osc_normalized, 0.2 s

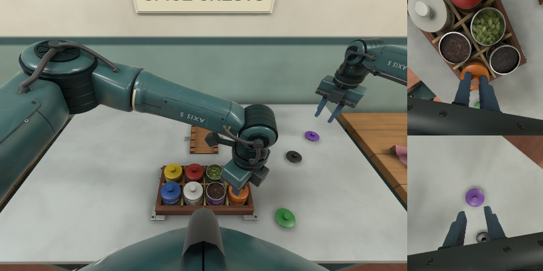R 585 -405 105, 0 0 -100, -70 -71 0, 32. L 337 -89 78, 1 0 -100, 71 -71 0, 15. Base. Head 0 46. Camera 108 1 501, 70 0 -72, 0 -100 0

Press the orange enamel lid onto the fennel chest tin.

[0.000, 0.000, 0.000, 0.000, 0.000, 0.000, 0.42, 0.000, 0.000, 0.081, 0.000, 0.000, 0.000, 1.00, 0.000, 0.000, 0.000, 0.000, 0.000]
